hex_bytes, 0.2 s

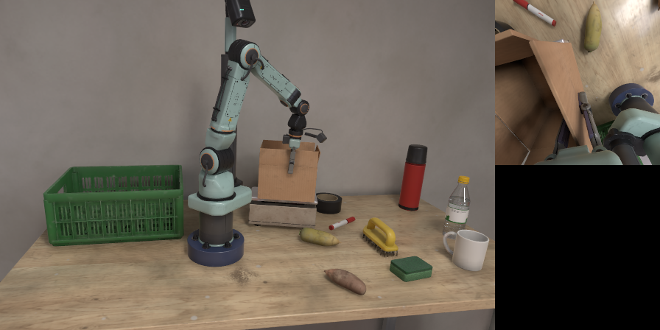R 152 314 1119, -6 100 7, -11 6 -99, 4. Camera 543, 1 27 96, 100 -3 0

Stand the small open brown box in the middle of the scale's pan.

800800800800800800A2A
